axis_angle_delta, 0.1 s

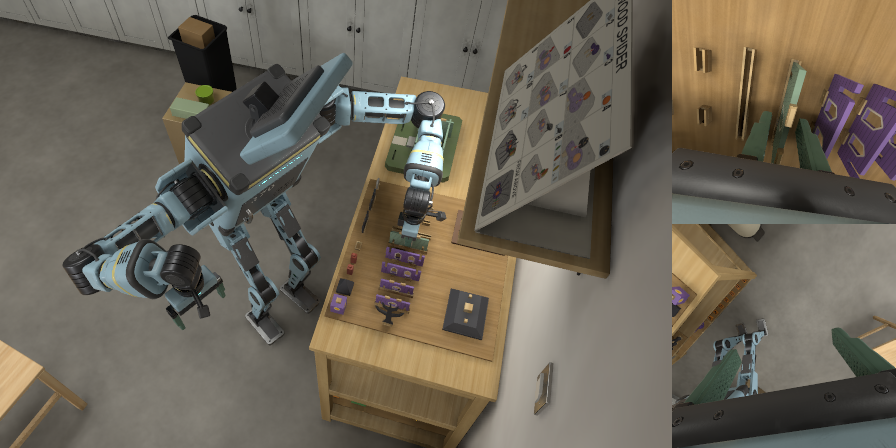R 355 -431 387, 0 0 -100, 0 -100 0, 110. L 460 253 73, 0 -1 -100, 49 -87 1, 31. Base. Camera 1019 -601 1634, -41 38 -83, 69 72 -1

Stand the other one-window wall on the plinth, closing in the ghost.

right position: 0.0 0.0 0.0
left gripper: 0.0
base: 0.0 0.0 0.0
